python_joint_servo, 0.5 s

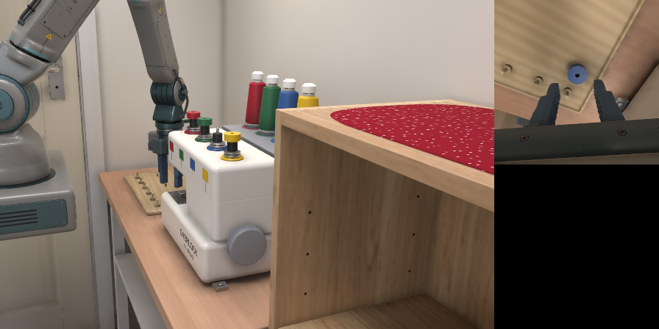R joints 14 31 28 134 -38 23 17, 412 66 773, 0 0 -100, 49 -87 0, 41. Torso joints 450. Camera 114 -1116 1160, 38 88 -27, 92 -39 2
arm.servo_j([0.239, 0.543, 0.482, 2.331, -0.668, 0.400, 0.303])
arm.gripper.move(0.041)
torso.move(0.450)

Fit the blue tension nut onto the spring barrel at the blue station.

arm.servo_j([0.169, 0.589, 0.401, 2.333, -0.728, 0.336, 0.362])
